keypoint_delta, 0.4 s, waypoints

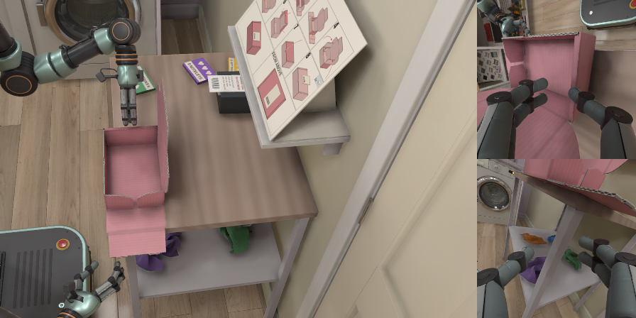R -220 1246 655, 36 9 93, 87 -40 -30, 60, tips 0 -39 145, 12 37 147, -12 38 146. L -194 1057 1013, 9 79 -61, -9 61 78, 27, tips 0 25 145, 12 -19 147, -12 -20 146. Base. Camera 1967, 8 76 64, 99 -10 0

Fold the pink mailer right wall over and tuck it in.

R500492501497502501504498498t500499500i500500500m500500500 L513523451497490473475446457t500511500i500484500m500485500 B500500500
